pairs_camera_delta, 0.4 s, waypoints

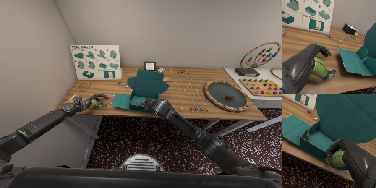R 34 96 640, -25 60 76, 5 -78 63, 0, tips 16 39 124, 24 51 125, 7 50 124, -10 43 56, -22 42 51. L -261 59 700, 81 29 51, 12 77 -63, 55, tips 15 -14 124, 24 -81 125, 6 -85 125, -10 -40 66, -21 -39 60. Base. Head 2 50. Camera 1417, 0 -64 -77

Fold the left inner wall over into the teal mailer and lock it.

R: position x=-1 y=+0 z=+0 rotation rx=-0.1 ry=-0.2 rz=+0.2 thumb thumb_x=+3 thumb_y=+31 thumb_z=-17 index index_x=-3 index_y=-11 index_z=-5 middle middle_x=-2 middle_y=-17 middle_z=-11 ring ring_x=+0 ring_y=+0 ring_z=+0 little little_x=+0 little_y=+0 little_z=+0 | L: position x=+3 y=+11 z=+15 grip=-7 thumb thumb_x=+0 thumb_y=-5 thumb_z=+0 index index_x=+0 index_y=+6 index_z=+0 middle middle_x=+0 middle_y=+7 middle_z=+0 ring ring_x=+0 ring_y=+0 ring_z=-1 little little_x=+1 little_y=+0 little_z=+0 | base forward=+0 left=+0 turn_left=+0.0
